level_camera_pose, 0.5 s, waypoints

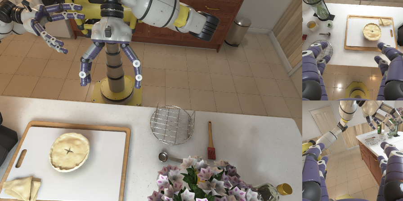R -361 600 835, 98 7 -21, -22 24 -95, 202, tips 29 -117 235, 29 116 235, -29 116 235, -29 -116 235. L -112 588 494, 0 78 -63, -100 0 -1, 183, tips 29 104 235, 29 -104 235, -29 -104 235, -29 104 235. Camera 866, 7 82 57, 100 -8 0
R410650459598507479478524405202t500500500i500500500m500500500r500500500 L472647373500578437400500499183t500500500i500500500m500500500r500500500

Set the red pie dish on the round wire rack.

R410650459597507479478523405202 L436658340503583444400500494183t500501500i500501500m500501500r500501500
